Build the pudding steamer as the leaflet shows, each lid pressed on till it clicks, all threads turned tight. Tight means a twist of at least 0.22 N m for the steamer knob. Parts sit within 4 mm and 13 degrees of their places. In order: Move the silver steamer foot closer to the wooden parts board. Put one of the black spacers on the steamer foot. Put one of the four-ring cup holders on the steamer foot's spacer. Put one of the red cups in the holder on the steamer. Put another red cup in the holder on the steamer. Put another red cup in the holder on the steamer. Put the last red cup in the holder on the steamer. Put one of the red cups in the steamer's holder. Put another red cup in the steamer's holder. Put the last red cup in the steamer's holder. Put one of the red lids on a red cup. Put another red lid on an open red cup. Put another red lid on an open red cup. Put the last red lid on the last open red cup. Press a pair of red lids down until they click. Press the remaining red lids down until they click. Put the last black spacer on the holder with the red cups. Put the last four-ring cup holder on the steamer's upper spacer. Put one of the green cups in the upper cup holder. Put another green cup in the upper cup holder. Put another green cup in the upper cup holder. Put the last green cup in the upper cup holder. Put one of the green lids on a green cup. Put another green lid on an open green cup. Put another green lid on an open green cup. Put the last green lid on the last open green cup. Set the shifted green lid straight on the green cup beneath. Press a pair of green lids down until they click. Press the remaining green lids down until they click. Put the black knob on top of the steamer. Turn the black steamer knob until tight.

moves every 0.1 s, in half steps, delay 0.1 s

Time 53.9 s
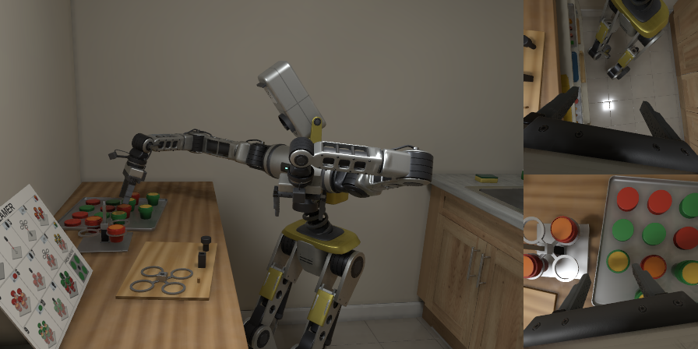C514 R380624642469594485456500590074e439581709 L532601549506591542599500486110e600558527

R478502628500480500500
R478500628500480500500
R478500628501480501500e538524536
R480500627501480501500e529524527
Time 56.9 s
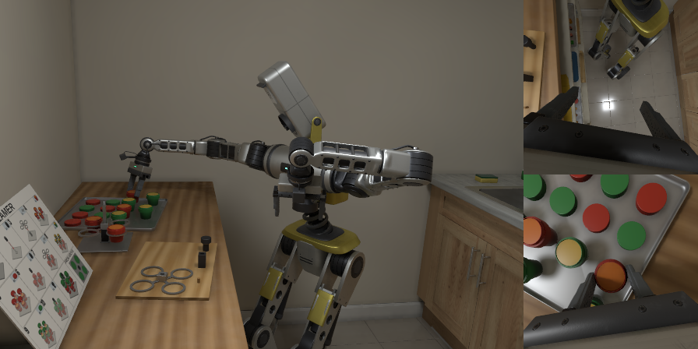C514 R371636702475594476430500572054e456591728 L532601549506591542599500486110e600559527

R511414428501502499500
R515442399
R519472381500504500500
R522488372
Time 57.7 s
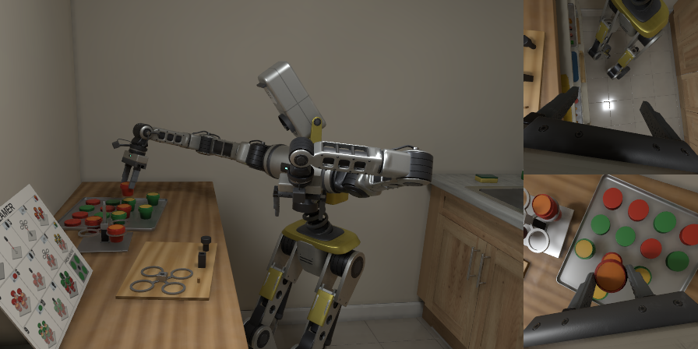C514 R378618660475594477433500574054e445584718 L532601549506591542599500486110e600558527

R522498372500502500500e458470431
R520496373499502499500e459466423
R519496375500504500500
R520500376
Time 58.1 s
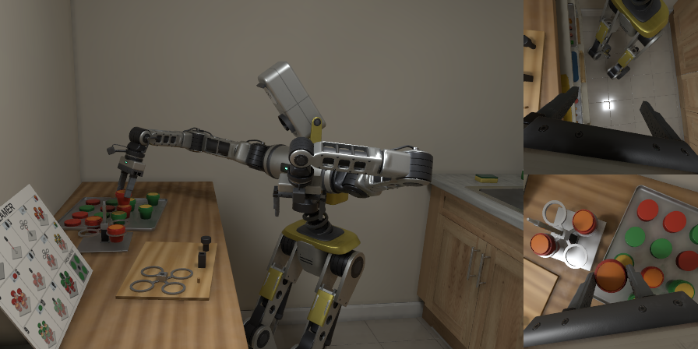C514 R382617629474594478435500576054e434577699 L532601549506591542599500486110e600558527

R518510399499502501500
R511526439
R505532474
R501522493
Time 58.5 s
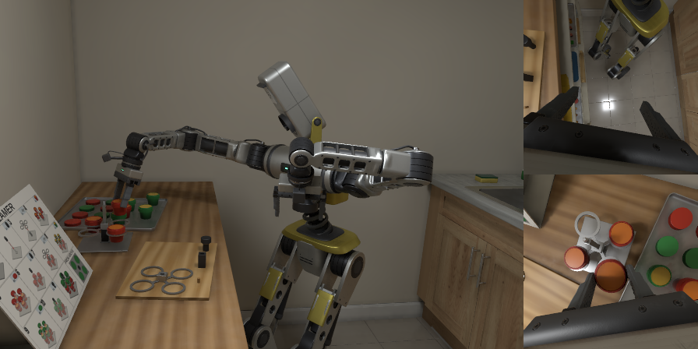C514 R385620612474594478436500577054e431575689 L532601549506591542599500486110e600559527

R499508499
R499502501
hold
R501500501
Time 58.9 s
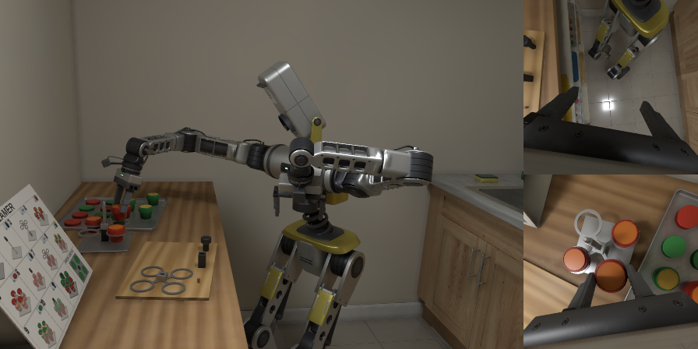C514 R385623611474594478436500577054e431576688 L532601549506591542599500486110e600559527

hold
R500500500
hold
R501510501
R504526501
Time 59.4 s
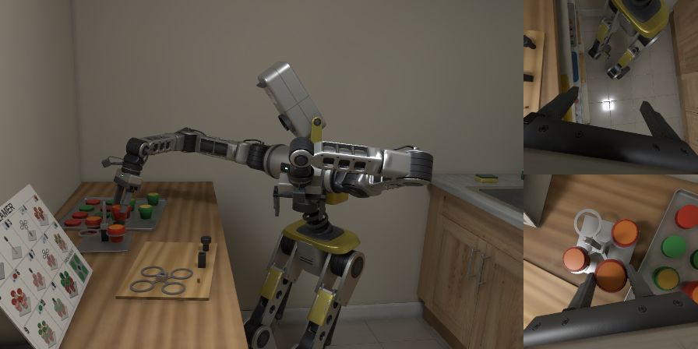C514 R385623611474594478436500577054e431576688 L532601549506591542599500486110e600559527

R504538501
R503540500
R501534501
R500524500
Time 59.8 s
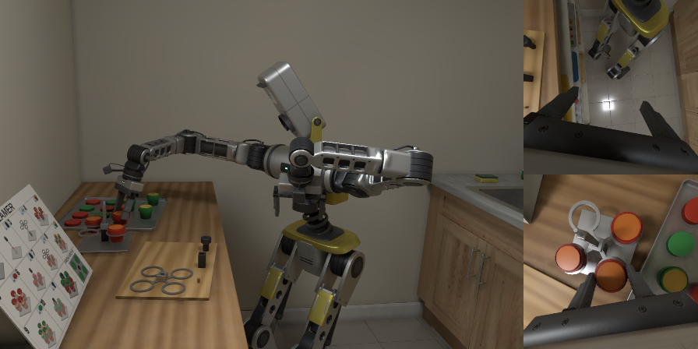C514 R386630611474594478436500577054e430578689 L532601549506591542599500486110e600559527

R500514500
R500506500
hold
hold
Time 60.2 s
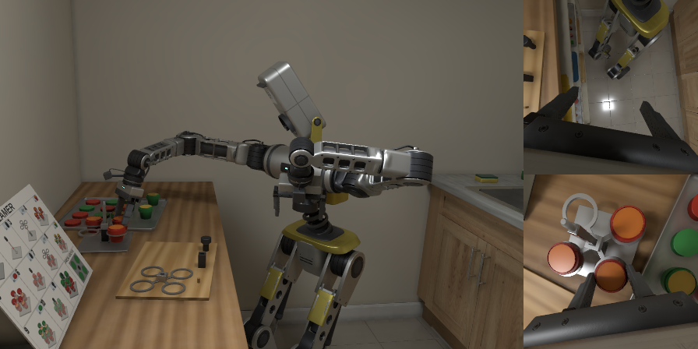C514 R386634611473594478436500576054e430579689 L532601549506591542599500486110e600559527

R500502500501500499520
hold
R500500500500500500500
hold
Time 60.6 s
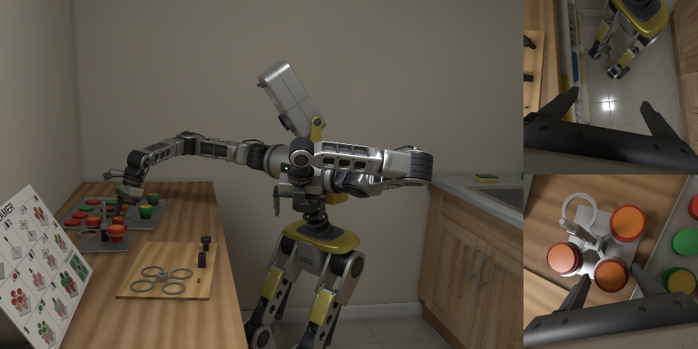C514 R386634611474594478436500576074e430579689 L532601549506591542599500486110e600559527

R499486501
R499462504
R492450526501500499500e506482517
R484456564504498496500
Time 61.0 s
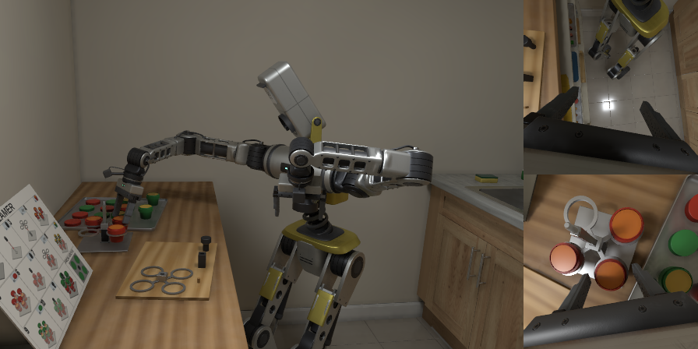C514 R386631611474594478436500577074e430579689 L532601549506591542599500486110e600559527

R476474596505496491500
R472490611507496490500
R471500615508496491500
R471502615508494491500
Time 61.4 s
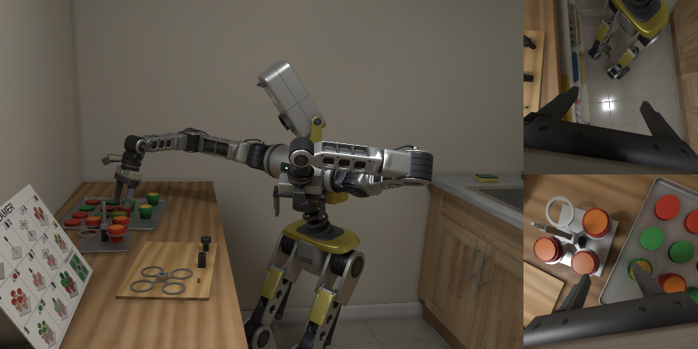C514 R382624629479596481434500575074e434578699 L532601549506591542599500486110e600558527

R470502614508494491500
R471504613508496491500
R479514590507498493500
R487528551
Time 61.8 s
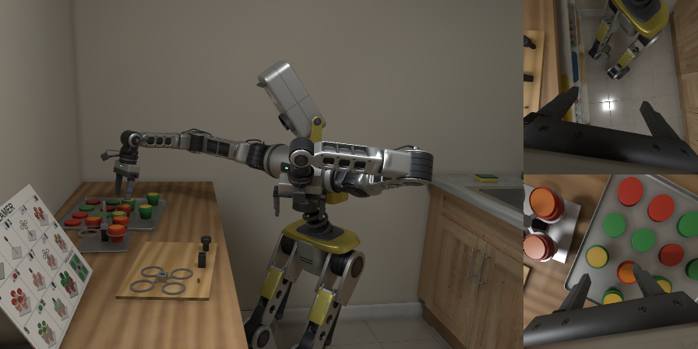C514 R375625654486598486431500573074e438581708 L532601549506591542599500486110e600558527

R494532521503498500500
R497522506
R500510500
R501504499
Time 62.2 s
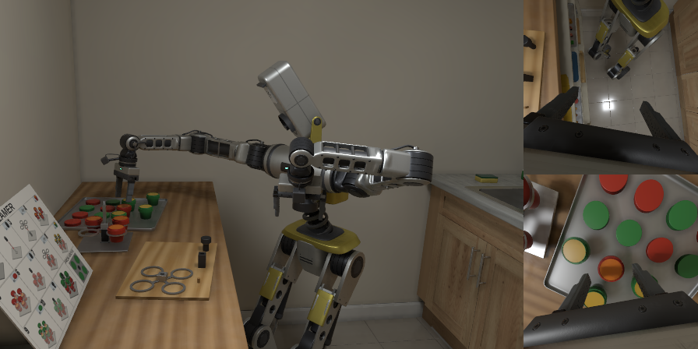C514 R374630661488598488430500572074e439582710 L532601549506591542599500486110e600558527

R500502500
hold
hold
hold
R501520501
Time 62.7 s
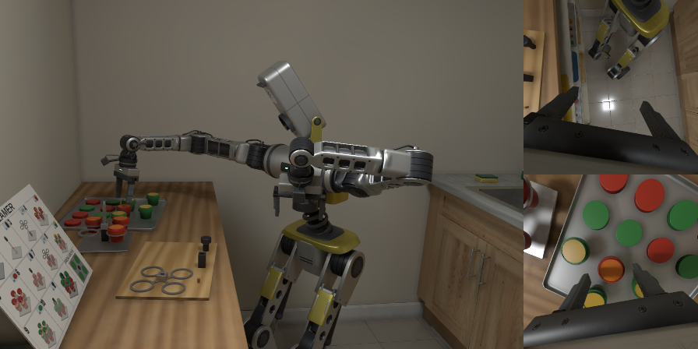C514 R374631661487598488430500572074e439582710 L532601549506591542599500486110e600558527

R501540501
R501548501
R500540500
R500524500
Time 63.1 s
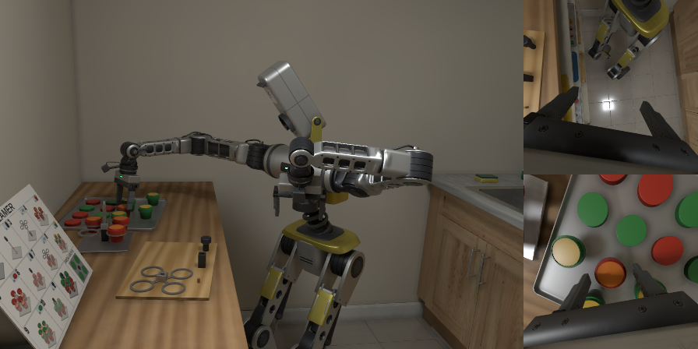C514 R374639661488599488430500572074e439583710 L532601549506591542599500486110e600558527

hold
hold
hold
R500498500500500500478
hold
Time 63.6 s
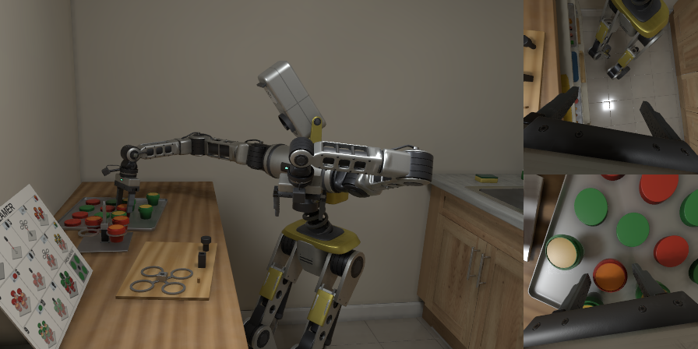C514 R374641661487598488430500572074e439584710 L532601549506591542599500486110e600558527

R500500500
hold
R500488500
R500466500
R511438500
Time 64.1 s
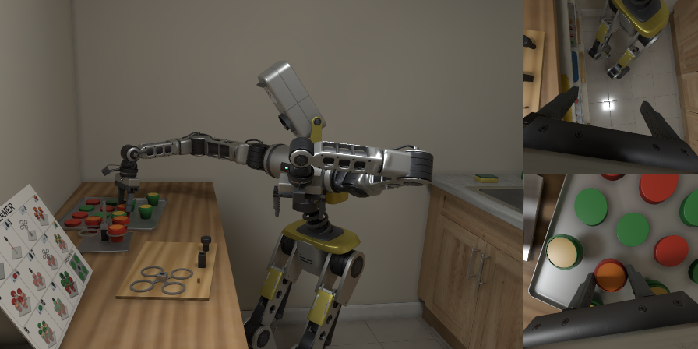C514 R374640661488599488430500572054e439584710 L532601549506591542599500486110e600558527

R530416501
R557418504
R582442506
R602470508
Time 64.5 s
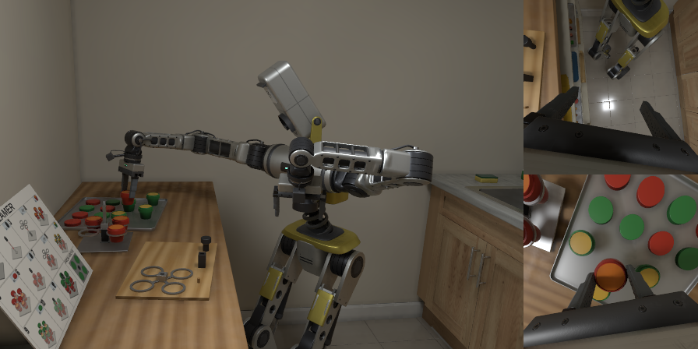C514 R380625661487598488430500572054e442583714 L532601549506591542599500486110e600558527

R612492509e547530552
R613506508e547536547 Le500506500
R611510508500500497500
R596508506
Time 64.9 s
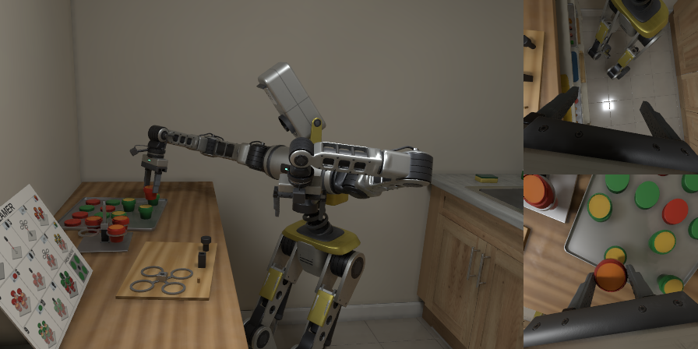C514 R403621663486598488431499572054e452589725 L532601549506591542599500486110e600559527

R574508503
R545506501
hold
hold
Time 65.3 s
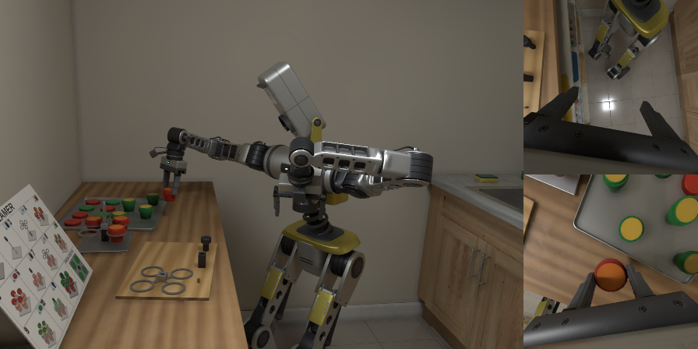C514 R418623664487598488431500572054e458592730 L532601549506591542599500486110e600559527

R500500500
hold
B504500500
B515500500
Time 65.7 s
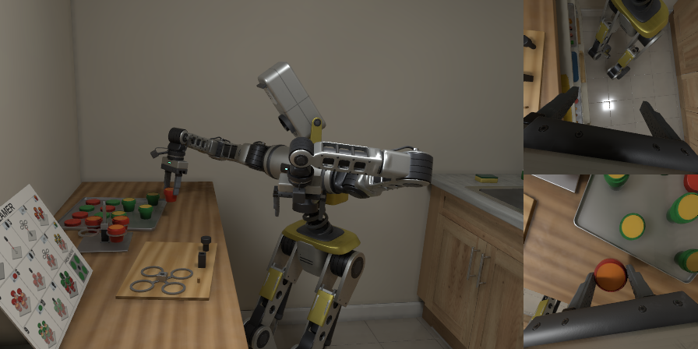C514 R419623664488598488431500572054e459592730 L532601549506591542599500486110e600559527

B526500500
B529500501
B520500501
B507500503
